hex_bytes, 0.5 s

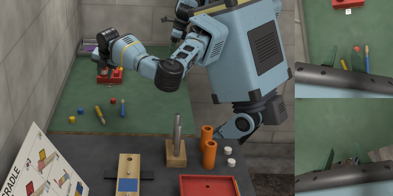R 142 757 1779, -25 97 4, 15 0 99, 54. L -164 758 1494, -13 94 33, 94 22 -25, 36. Base. Camera 898, 2 50 86, 100 -3 0

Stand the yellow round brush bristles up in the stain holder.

80680A8008008008008175198B47AC86B96D400ACE800800800
